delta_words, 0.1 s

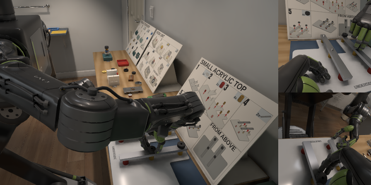R 42 483 517, 1 100 2, -80 0 60, 24, tips 15 27 124, 24 65 125, 6 67 125, -10 40 66, -21 39 60. L -100 516 660, 16 70 -69, -97 1 -22, 20, tips 15 -29 124, 24 -64 125, 6 -65 125, -10 -40 67, -21 -39 60. Base. Camera 544, 0 47 88, 100 0 0

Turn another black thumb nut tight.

R right 1 down 1 close 18t502520494i498491497m499488496r500500498l500500498 L left 1 down 7 away 1 tipleft 1 open 2t500500500i500500500m499496503r500500499l500500500 B500500500
